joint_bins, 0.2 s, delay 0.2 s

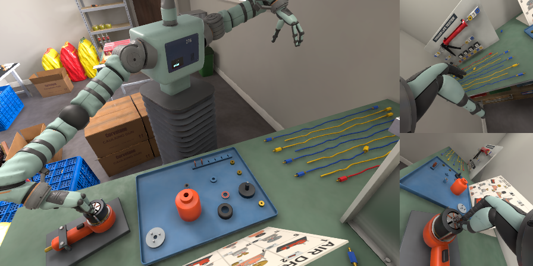R joints 15 66 24 51 135 -113 -42, 391 -621 117, 9 16 -98, 72 67 17, 0, tips 13 32 104, 14 44 106, 6 38 53. L joints 93 85 -54 124 115 -102 94, 455 233 362, 0 0 -100, -100 0 0, 81, tips 13 10 103, 18 -89 104, 3 -90 105. Torso joints 251. Base. Camera 846 -544 609, -61 47 -64, 67 73 -10

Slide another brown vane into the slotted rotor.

128 128 128 128 128 128 128 8 128 124 128 127 133 128 128 128 129 128 128 128 128 128 128 128 255 128 128 128 128 128 128 128 128 128 128 128 128 128
